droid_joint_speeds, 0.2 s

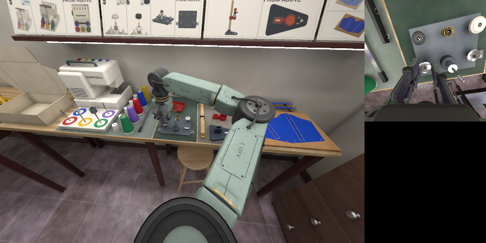R joints 38 101 -84 102 -78 93 -100, 707 124 55, 0 0 -100, -25 -97 0, 28. Torso joints 560. Camera 238 5 513, 72 4 -69, 6 -100 0

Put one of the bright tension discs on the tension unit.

[0.00, 0.12, 0.18, -0.09, 0.15, 0.16, -0.27, 1.00, 0.000]
